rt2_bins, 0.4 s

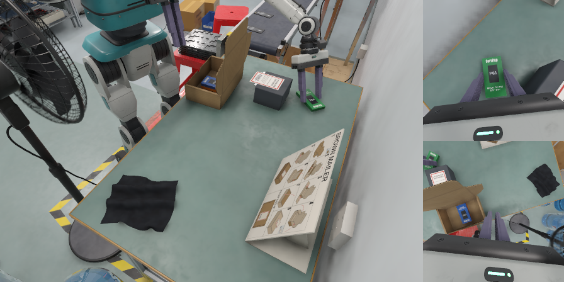R 373 -14 990, 30 -4 -95, -12 -99 0, 9. L 682 366 742, 45 -21 -87, -41 -91 1, 57. Base. Camera 990 -460 1390, -48 45 -75, 69 73 0

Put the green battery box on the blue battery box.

0 128 128 128 128 128 128 236 117 133 177 128 128 128 162 128 128 128
